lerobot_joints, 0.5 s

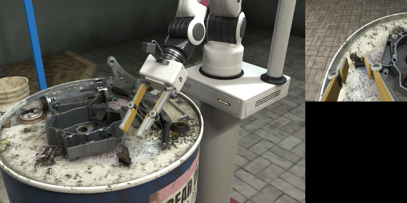R joints -24 22 129 22 -22 -18, 574 198 86, 75 17 -64, 26 -96 5, 36. Camera 950 726 494, -56 -69 -47, -77 64 -1
{"j1.pos": -23.5, "j2.pos": 22.0, "j3.pos": 129.2, "j4.pos": 22.5, "j5.pos": -22.2, "j6.pos": -17.6, "grip.pos": 25}

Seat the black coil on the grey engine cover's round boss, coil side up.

{"j1.pos": -26.2, "j2.pos": 25.7, "j3.pos": 132.2, "j4.pos": 22.2, "j5.pos": -34.9, "j6.pos": -9.9, "grip.pos": 25}
